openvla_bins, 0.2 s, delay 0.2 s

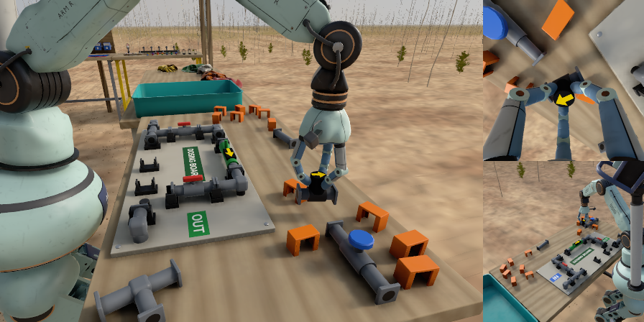R 156 36 574, 0 90 44, -51 -38 77, 26, tips 0 -20 146, 18 10 146, -20 11 146. Base. Camera 1197, -1 -90 -43

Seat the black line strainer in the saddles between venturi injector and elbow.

108 99 150 132 155 139 21 128 128 128 128 128 128 128 128 128 128 128 128
